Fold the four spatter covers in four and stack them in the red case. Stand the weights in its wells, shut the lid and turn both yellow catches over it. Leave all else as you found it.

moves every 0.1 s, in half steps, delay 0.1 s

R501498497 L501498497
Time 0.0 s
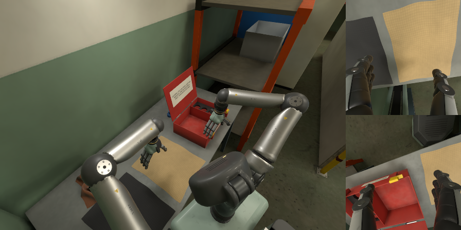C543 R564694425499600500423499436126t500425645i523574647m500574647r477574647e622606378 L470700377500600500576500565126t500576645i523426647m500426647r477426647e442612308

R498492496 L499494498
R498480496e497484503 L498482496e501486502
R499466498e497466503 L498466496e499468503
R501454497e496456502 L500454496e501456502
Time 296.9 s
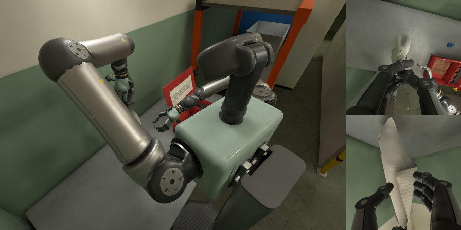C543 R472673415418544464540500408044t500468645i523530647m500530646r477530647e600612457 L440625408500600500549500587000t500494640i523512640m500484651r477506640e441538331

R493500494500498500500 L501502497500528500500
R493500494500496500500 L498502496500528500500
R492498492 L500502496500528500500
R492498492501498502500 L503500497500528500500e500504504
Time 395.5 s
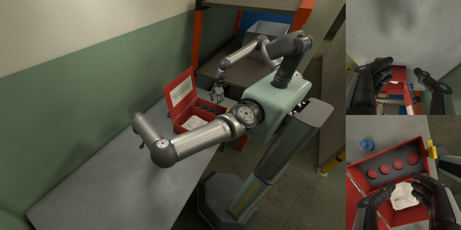C543 R581699504500600500558500419034t500473645i523525646m500525647r477525646e646596524 L465708419528589536421500562046t500533645i523469646m500469647r477469647e483618334

B516540425
B515538429
B513535434
B512530442
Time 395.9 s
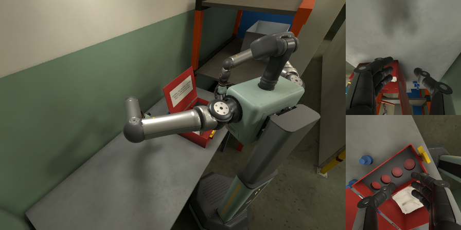C543 R589699506500600500539500408034t500473645i523525646m500525647r477525646e656596511 L457708449535589529437500577046t500533645i523469646m500469647r477469647e456618361

R506498498500500500500 B510525452
B507519463
B504513475
B502506488
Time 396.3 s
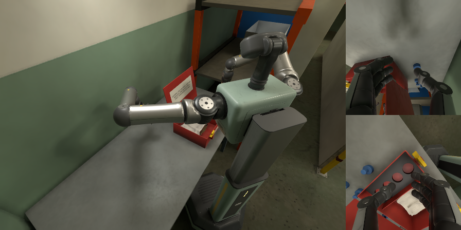C543 R594699506500600500528500404034t500473645i523525646m500525647r477525646e661596503 L456708465538589524446500584046t500533645i523469646m500469647r477469647e445618378

hold
hold
hold
hold
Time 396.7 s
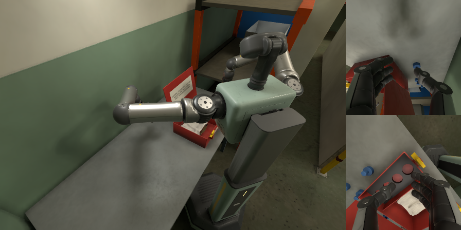C543 R595699506500600500528500404034t500473645i523525646m500525647r477525646e661596503 L457707466538589524447500585046t500533645i523469646m500469647r477469647e444618379

L502504510
L505508522
L510512533501502497500
L512514543
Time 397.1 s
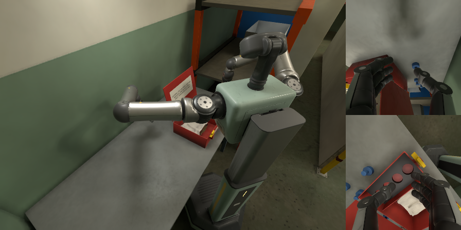C543 R594699506500600500528500404034t500473645i523525646m500525647r477525646e661596503 L457710470539589524447500585046t500533645i523469646m500469647r477469647e444618384

L511518552501502497500
L511520556503502497500
L512520554503502497500
L513520551
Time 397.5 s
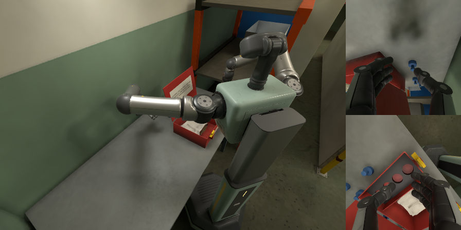C543 R594699506500600500528500404034t500473645i523525646m500525647r477525646e661596503 L459714481541588525448500586046t500533645i523469646m500469647r477469647e444617394

L519520549501502497500
L523520549503502497500
L529518547
L535518542
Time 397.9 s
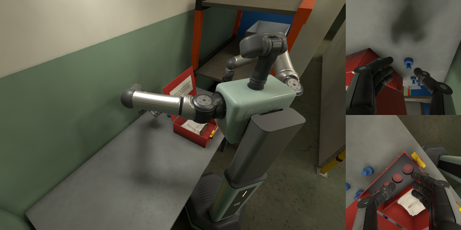C543 R594699506500600500528500404034t500473645i523525646m500525647r477525646e661595503 L463719494544586525450500587046t500533645i523469646m500469647r477469647e447620409

L541520539e512506549
L544518538
L546516537
L546518537
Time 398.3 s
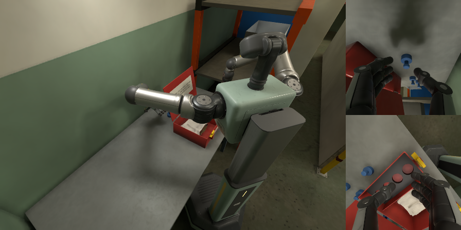C543 R594699506500600500528500404034t500473645i523525646m500525647r477525646e661595503 L472724502543587525450500586046t500533645i523469646m500469647r477469647e449621418

L543518534
L539516529
L533510525
L523508518
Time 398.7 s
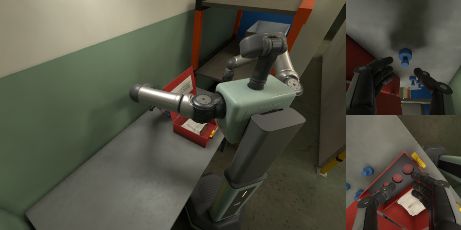C543 R594699506500600500528500404034t500473645i523525646m500525647r477525646e661595503 L480728510543587525450500586046t500533645i523469646m500469647r477469647e453624425

L512504508
hold
hold
hold
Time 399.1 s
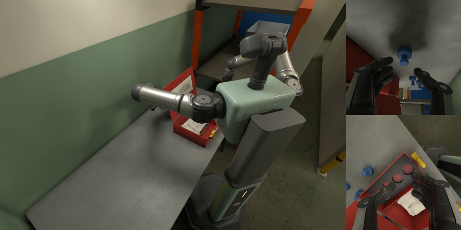C543 R594699506500600500528500404034t500473645i523525646m500525647r477525646e661595503 L481729511543587525450500586046t500533645i523469646m500469647r477469647e453625426

hold
L504502500t500497500i500503500m500504500r500504500
L507508501i500501500m500502500r500502500
L510512502t500492498i500504499m500505499r500505499
L512516503t500498500i500502500m500502500r500502500
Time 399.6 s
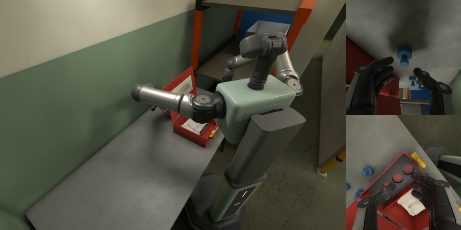C543 R594699506500600500528500404034t500473645i523525646m500525647r477525646e661595503 L482730511543587525450500586042t500531645i523471646m500471647r477471647e454626427

L512518503t500496499i500502500m500503499r500503499
L512522503t500492498i500505499m500505499r500506499
L512520503t500500501i500500501m500501500r500501500
L512518503t500502501i500500501m500499500
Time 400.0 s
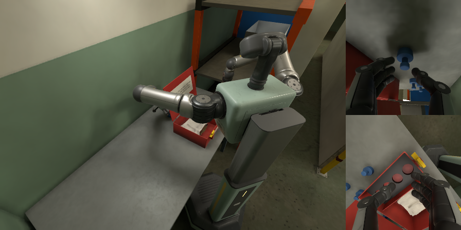C543 R594699506500600500528500404034t500473645i523525646m500525647r477525646e661595503 L484735512543587525450500586032t500525643i523474646m500475646r477475646e456629430

L510514502m500497501r500497501
L507510501
Lr500499500
L504500498
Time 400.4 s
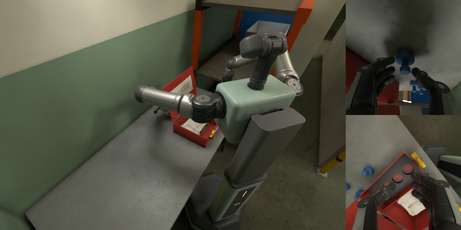C543 R594699506500600500528500404034t500473645i523525646m500525647r477525646e661595503 L486738513543587525450500586037t500528645i523473647m500473647r477473647e456631431

hold
hold
L500498500
L499498503
hold
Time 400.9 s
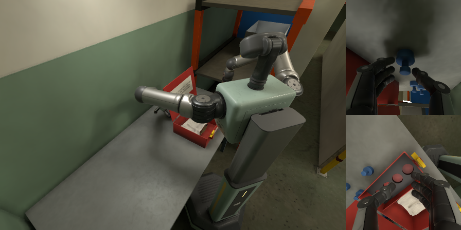C543 R594699506500600500528500404034t500473645i523525646m500525647r477525646e661595503 L486738514543587525450500586037t500528645i523473647m500473647r477473647e457631431

L501498502
hold
hold
hold
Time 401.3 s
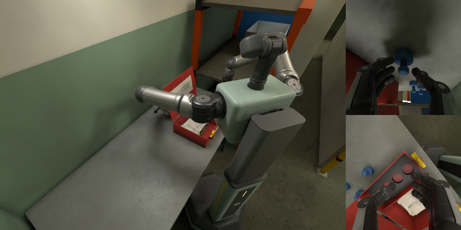C543 R594699506500600500528500404034t500473645i523525646m500525647r477525646e661595503 L486738514543587525450500586037t500528645i523473647m500473647r477473647e457631432

Lt500497500i500504500m500504500r500503500
Lt500495500i500506500m500505500r500505500
Lm500505500
Lt500495500i500506500m500505500r500505500
Lt500495500i500506500m500505500r500505500
Li500506500m500505500r500505500
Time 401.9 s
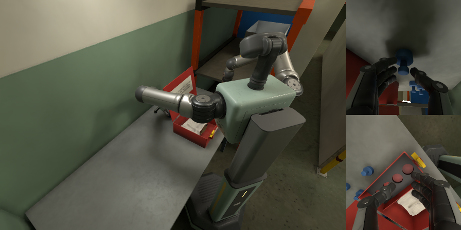C543 R594699506500600500528500404034t500473645i523525646m500525647r477525646e661595503 L486738514543587525450500586027t500523645i523479647m500479647r477479647e457631432

Lt500496500i500506499m500505500r500505500
Lt500496500i500506499m500505500r500505500
Lt500501500i500506500m500501500r500505500
Lt500501500r500505500
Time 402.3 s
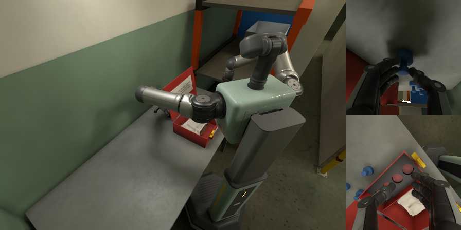C543 R594699506500600500528500404034t500473645i523525646m500525647r477525646e661595503 L486738514543587525450500586020t500520645i523486646m500482647r477484647e457631432

Li500505500m500500499r500505500
Li500506500r500505500
Li500506500r500505500
Li500505500r500505500
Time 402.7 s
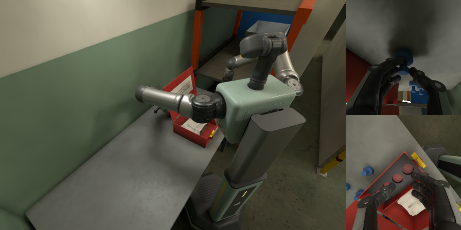C543 R594699506500600500528500404034t500473645i523525646m500525647r477525646e661595503 L486738514543587525450500586022t500521645i523492647m500482647r477490647e457631432

Lr500505500
Lt500497499i500501499m500502499r500501499
Lt500492497i500503498m500504499r500502498
Lt500487495i500505497m500507498r500503497
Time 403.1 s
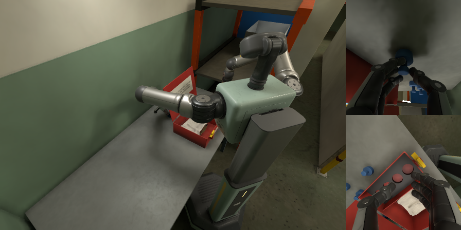C543 R594699506500600500528500404034t500473645i523525646m500525647r477525646e661595503 L486738514543587525450500586021t500521645i523496646m500482646r477494646e457631432

Lt500492497i500503499m500505499r500502499
Lm500506498
Lm500507498
Li500501500
Lt500494499m500508498r500501500
Lt500493498
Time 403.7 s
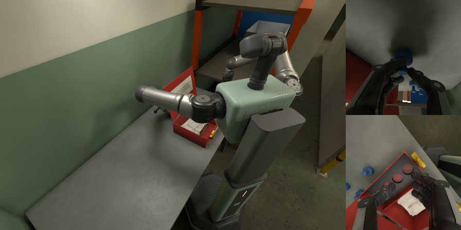C543 R594699506500600500528500404034t500473645i523525646m500525647r477525646e661595503 L485738514543587525450500586018t500517644i523500645m500482647r477497645e457631432

hold
Lt500492497i500501499m500509497r500501499
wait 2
Lt500492497i500501500r500501500
Lt500491497
Lm500510497
hold
L502498499r500501500
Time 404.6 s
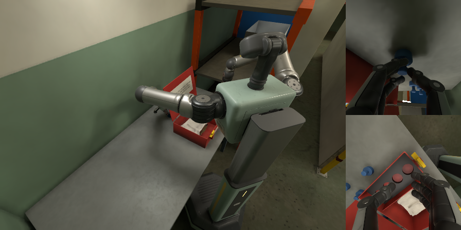C543 R594699506500600500528500404034t500473645i523525646m500525647r477525646e661595503 L485738514543587525450500586017t500517644i523502644m500482647r477499644e457631432

Li500501500
hold
Lm500511496
hold
L501496497t500488496i500502499m500513496r500502499
L501494497500498500500
L500490496i500502499m500514495r500502499
L500486496t500492497m500512496r500501500
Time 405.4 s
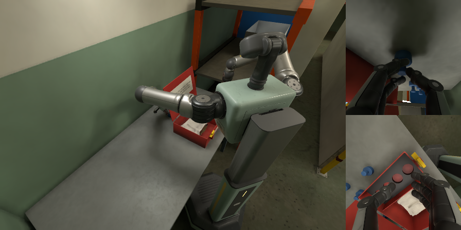C543 R594699506500600500528500404034t500473645i523525646m500525647r477525646e661595503 L485737514543587525449500586001t500509642i523504643m500490644r477500643e457631431

L498484496t500500501i500499501m500500501r500499501
L497482497i500496502r500499502
L496482495t500500501m500499501r500500501
L498484494t500504503i500493503m500498502r500496503
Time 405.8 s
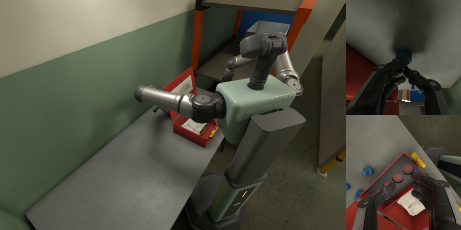C543 R594699506500600500528500404034t500473645i523525646m500525647r477525646e661595503 L484734513543587526449500586000t500508642i523501645m500490645r477500645e455629430

Lt500501503m500502502r500496502
Lt500500502i500496501
Lt500501501i500493500m500501500r500493500
Lt500504500i500491500m500497500r500491500
